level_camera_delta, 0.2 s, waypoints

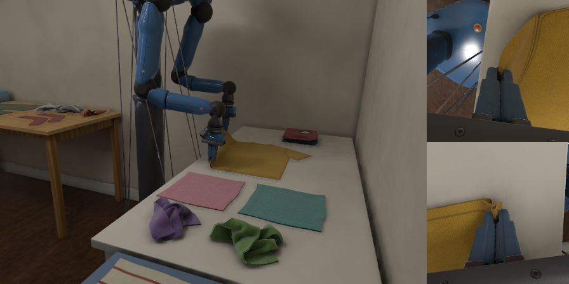R 4 446 1272, -7 100 3, -93 -8 36, 6. L 73 392 1627, -7 100 3, 93 7 -35, 6. Base. Camera 1287, 1 28 96, 100 -2 0

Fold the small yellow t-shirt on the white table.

R516496494503500507502 L550480480502500504495 B500500500
